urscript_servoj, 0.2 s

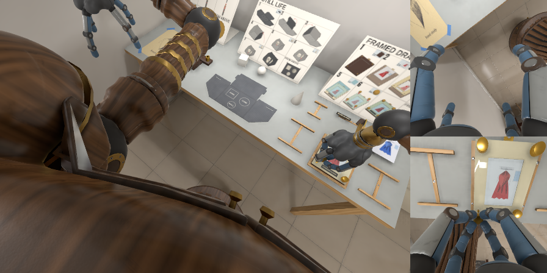R joints 71 83 -106 128 74 -81 -157, 511 -317 75, 1 0 -100, -81 -59 -1, 18, tips 0 -19 178, 18 -1 178, 0 18 178, -20 0 179. L joints -2 80 67 106 -86 -115 -10, 501 639 317, 0 0 -100, 0 -100 0, 195, tips 0 110 179, 110 0 179, 0 -110 179, -110 0 179. Torso joints 320. Base. Camera 91 27 742, 38 20 -90, 45 -89 0
servoj([1.2376, 1.4462, -1.8557, 2.2345, 1.2860, -1.4221, -2.7340]) # right
rq_move(232) # right
set_thumb([0.000, -0.019, 0.178]) # right
set_index([0.018, -0.001, 0.178]) # right
set_middle([0.000, 0.018, 0.178]) # right
set_ring([-0.020, 0.000, 0.179]) # right
servoj([-0.0388, 1.3912, 1.1736, 1.8454, -1.4932, -2.0001, -0.1828]) # left
rq_move(0) # left
set_thumb([0.000, 0.110, 0.179]) # left
set_index([0.110, 0.000, 0.179]) # left
set_middle([0.000, -0.110, 0.179]) # left
set_ring([-0.110, 0.000, 0.179]) # left
set_torso([0.320])
set_base([0.000, 0.000, 0.0000])

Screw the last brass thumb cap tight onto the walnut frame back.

servoj([1.2381, 1.4489, -1.8575, 2.2339, 1.2929, -1.4257, -2.7417]) # right
rq_move(251) # right
set_thumb([0.000, -0.008, 0.172]) # right
set_index([0.001, -0.001, 0.169]) # right
set_middle([0.000, 0.002, 0.169]) # right
set_ring([-0.001, -0.002, 0.168]) # right
